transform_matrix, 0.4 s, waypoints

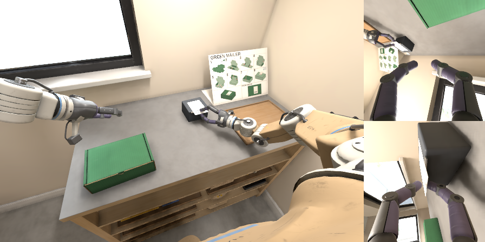R 551 -455 78, 93 34 -15, -17 4 -98, 8, tips 0 -13 146, 0 12 146. L 528 -48 263, 38 -61 -70, 63 72 -29, 25, tips 0 21 146, 0 -20 147. Base. Head -32 43. Camera 89 -46 590, 62 -38 -69, -52 -85 0
right matrix: 0.330 -0.171 0.928 0.551 -0.939 0.036 0.341 -0.455 -0.091 -0.985 -0.149 0.078; gripper: 0.008; thumb: 0.000 -0.013 0.146; index: 0.000 0.012 0.146
left matrix: -0.679 0.631 0.375 0.528 0.330 0.719 -0.611 -0.048 -0.656 -0.291 -0.697 0.263; gripper: 0.025; thumb: 0.000 0.021 0.146; index: 0.000 -0.020 0.147
base: 0.000 0.000 0.000
head: -0.550 0.752

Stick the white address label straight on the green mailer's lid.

right matrix: 0.330 -0.171 0.928 0.551 -0.940 0.035 0.341 -0.455 -0.091 -0.985 -0.149 0.078; gripper: 0.000; thumb: 0.000 -0.006 0.146; index: 0.000 0.005 0.146
left index: 0.000 -0.021 0.147
